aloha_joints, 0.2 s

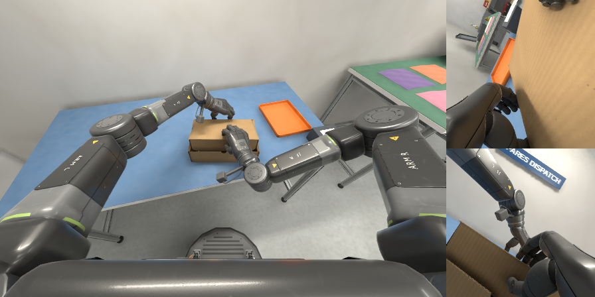R joints 85 29 -124 123 -23 -80 122, 462 -13 934, 63 30 -71, 71 16 69, 34, tips 18 24 124, 21 73 125, 4 73 125, -12 71 121, -28 73 110. L joints 76 10 -81 44 -78 48 108, 652 4 875, 34 -1 -94, -5 100 -3, 52, tips 13 -14 124, 19 -81 125, 4 -81 125, -12 -83 121, -28 -85 110. Torso joints 309. Base. Head 0 52. Camera 83 -1 1392, 60 0 -80, 0 -100 0
[1.325, 0.180, -1.415, 0.773, -1.354, 0.833, 1.883, 0.55, 0.013, -0.014, 0.124, 0.019, -0.081, 0.125, 0.004, -0.081, 0.125, -0.012, -0.083, 0.121, -0.028, -0.085, 0.110, 1.481, 0.499, -2.159, 2.149, -0.394, -1.396, 2.124, 0.35, 0.018, 0.024, 0.124, 0.021, 0.073, 0.125, 0.004, 0.073, 0.125, -0.012, 0.071, 0.121, -0.028, 0.073, 0.110, 0.309, 0.000, 0.000, 0.000, -0.001, 0.901]

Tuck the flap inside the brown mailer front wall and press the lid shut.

[1.321, 0.179, -1.412, 0.770, -1.349, 0.839, 1.867, 0.56, 0.016, -0.012, 0.124, 0.021, -0.081, 0.125, 0.004, -0.082, 0.125, -0.012, -0.083, 0.121, -0.028, -0.085, 0.110, 1.477, 0.492, -2.159, 2.151, -0.376, -1.409, 2.108, 0.37, 0.018, 0.023, 0.124, 0.021, 0.074, 0.125, 0.004, 0.073, 0.125, -0.012, 0.072, 0.121, -0.028, 0.074, 0.110, 0.309, 0.000, 0.000, 0.000, -0.001, 0.901]
